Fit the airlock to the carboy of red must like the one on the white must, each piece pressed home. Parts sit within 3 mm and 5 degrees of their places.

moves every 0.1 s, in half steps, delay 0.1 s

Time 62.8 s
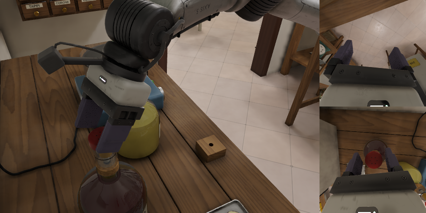C538 R476573325460586467436500577060e552535397 L606554294497600503503497600094e683532275

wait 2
R508484506
R517466514e501478530
R534454531
R551454545
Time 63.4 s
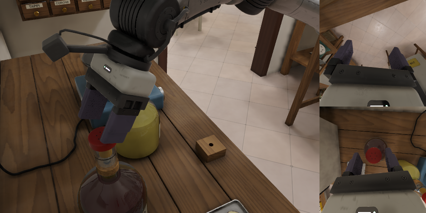C538 R478568327460586467436500577060e553533400 L606554294497600503503497600094e683532275

R563458552
R568468556
R563478552e512470586
R555486546e511482571
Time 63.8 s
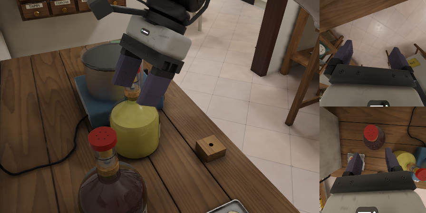C538 R492560339460585467436499577060e555521420 L606554294497600503503497600094e683532275

R540492533e509490549
R526496522
R514498511
R508498506
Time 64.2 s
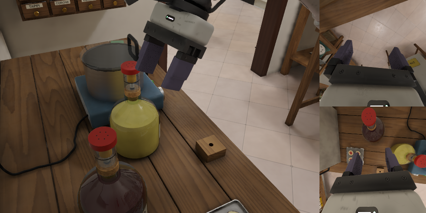C538 R500558345460586467436500577060e557518432 L606554294497600503503497600094e683532275

hold
R502500501
hold
hold
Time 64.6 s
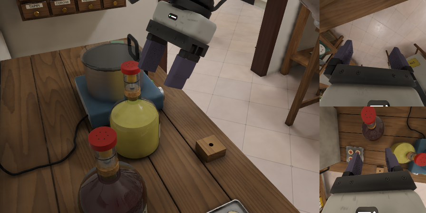C538 R501558346460586467436500577060e558518433 L606554294497600503503497600094e683532275

hold
hold
hold
hold
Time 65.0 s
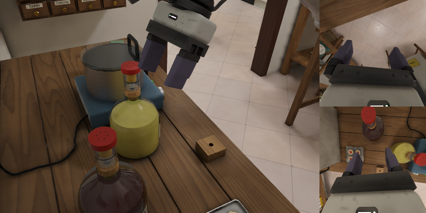C538 R501558346460586467436500577060e558518433 L606554294497600503503497600094e683532275

hold
hold
hold
hold
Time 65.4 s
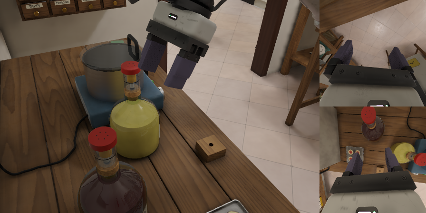C538 R501558346460586467436500577060e558518433 L606554294497600503503497600094e683532275

done
